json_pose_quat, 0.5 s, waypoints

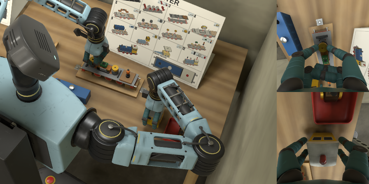R 381 -238 39, 0 0 -100, -99 -16 0, 78, tips 18 -47 131, 19 47 131, -19 47 131, -19 -47 131. L 432 43 94, 0 0 -100, 100 0 0, 18, tips 19 17 131, 19 -17 133, -19 19 81, -19 -12 104. Base. Camera -388 -540 1459, 48 24 -84, 52 -85 6
{"right": {"position": [0.381, -0.238, 0.039], "rotation": [0.001, -0.762, 0.647, -0.002], "gripper": 0.078, "thumb": [0.018, -0.047, 0.131], "index": [0.019, 0.047, 0.131], "middle": [-0.019, 0.047, 0.131], "ring": [-0.019, -0.047, 0.131]}, "left": {"position": [0.432, 0.043, 0.094], "rotation": [0.001, 0.707, 0.707, 0.002], "gripper": 0.018, "thumb": [0.019, 0.017, 0.131], "index": [0.019, -0.017, 0.133], "middle": [-0.019, 0.019, 0.081], "ring": [-0.019, -0.012, 0.104]}, "base": [0.000, 0.000, 0.000]}

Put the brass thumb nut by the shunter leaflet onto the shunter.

{"right": {"position": [0.382, -0.238, 0.039], "gripper": 0.079, "thumb": [0.018, -0.048, 0.131], "index": [0.019, 0.048, 0.131], "ring": [-0.019, -0.046, 0.131]}, "left": {"position": [0.415, 0.057, 0.094], "rotation": [0.000, 0.994, 0.113, 0.002], "gripper": 0.003, "thumb": [0.019, 0.006, 0.127], "index": [0.019, -0.001, 0.127], "middle": [-0.019, 0.021, 0.085], "ring": [-0.019, -0.021, 0.091]}}
